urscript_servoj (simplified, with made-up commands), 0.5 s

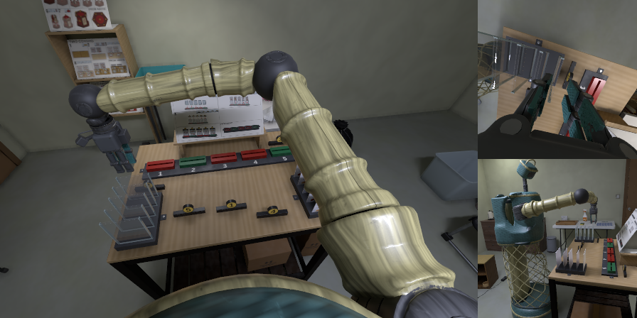R joints 102 10 81 91 102 83 -2, 706 184 189, 0 0 -100, 99 -16 0, 30. Torso joints 687. Base. Head -19 44. Camera 127 -26 673, 68 -23 -69, -32 -95 0
servoj([1.7863, 0.1754, 1.4058, 1.5818, 1.7800, 1.4478, -0.0365])
rq_move(186)
set_torso([0.687])
set_base([0.000, 0.000, 0.0000])
set_head([-0.3301, 0.7674])

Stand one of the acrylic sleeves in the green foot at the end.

servoj([1.7776, 0.1739, 1.3987, 1.5912, 1.7749, 1.4376, -0.0261])
set_base([0.000, 0.000, 0.0001])
